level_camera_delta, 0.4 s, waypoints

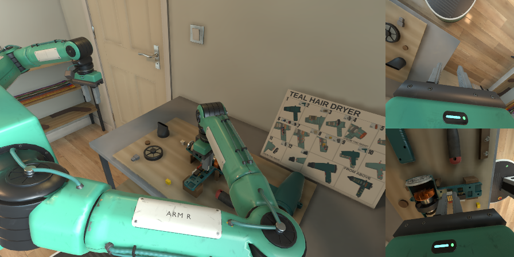R 60 552 554, 0 100 1, -63 0 -78, 13. L -413 442 818, 0 100 -1, -94 0 33, 40. Base. Camera 651, 1 58 81, 100 -2 0

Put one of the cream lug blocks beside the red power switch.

R500510499500501501495 L500500500 B500500500
